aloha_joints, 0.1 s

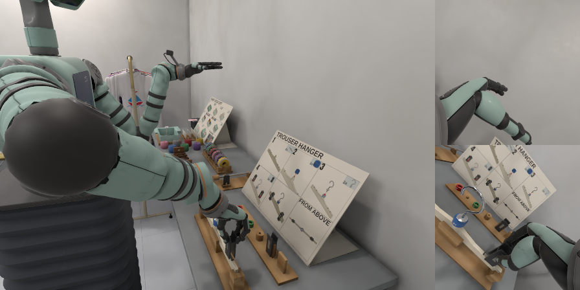R joints 54 81 -87 119 40 -50 94, 409 -314 122, -1 0 -100, 100 5 -1, 12, tips 13 26 104, 18 50 106, 3 51 105. L joints 29 8 8 134 39 -77 109, 490 176 508, 64 -77 5, -76 -64 -10, 81, tips 13 10 103, 18 -89 104, 3 -89 105. Torso joints 442. Base. Camera 233 -756 539, 27 90 -34, 96 -28 2
[0.500, 0.139, 0.139, 2.335, 0.677, -1.351, 1.902, 1.00, 0.013, 0.010, 0.103, 0.018, -0.089, 0.104, 0.003, -0.089, 0.105, 0.934, 1.413, -1.512, 2.084, 0.705, -0.878, 1.649, 0.15, 0.013, 0.026, 0.104, 0.018, 0.050, 0.106, 0.003, 0.051, 0.105, 0.442, 0.000, 0.000, 0.000]

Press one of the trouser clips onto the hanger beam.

[0.500, 0.139, 0.139, 2.335, 0.676, -1.351, 1.902, 1.00, 0.013, 0.010, 0.103, 0.018, -0.089, 0.104, 0.003, -0.089, 0.105, 0.884, 1.419, -1.482, 2.095, 0.616, -0.861, 1.719, 0.00, 0.016, 0.047, 0.096, 0.017, 0.034, 0.099, 0.003, 0.044, 0.102, 0.442, 0.000, 0.000, 0.000]
